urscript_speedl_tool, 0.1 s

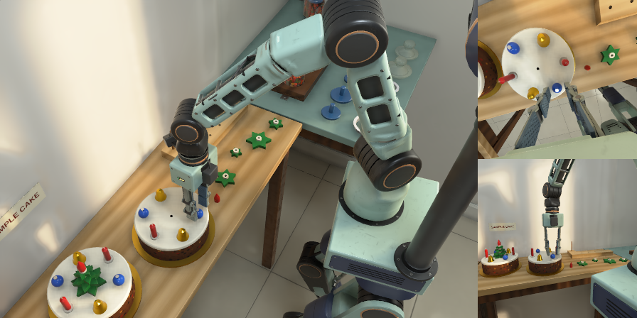R -91 909 643, -1 100 0, 52 1 86, 36. Camera 1018, 1 75 66, 100 -1 0

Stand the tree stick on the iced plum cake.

speedl(in_tool([0.085, 0.069, -0.139, 0.00, 0.00, 0.00]), a=5)
rq_move(226)
